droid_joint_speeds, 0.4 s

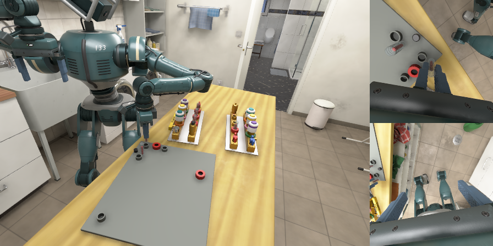R joints 122 28 -88 107 -58 97 -97, 347 -63 1152, 0 0 -100, 0 -100 0, 110. L joints 58 65 -61 129 -100 97 -19, 347 256 919, 0 0 -100, -98 -20 0, 14. Torso joints 387. Base. Camera 1007 332 1383, -84 11 -52, 9 99 6

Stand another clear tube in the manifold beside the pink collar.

[0.00, 0.00, 0.00, 0.00, 0.00, 0.00, 0.00, 0.00, 0.28, -0.01, 0.21, 0.01, 0.38, 0.31, 0.05, 1.00, 0.000, 0.000, 0.000, 0.000]
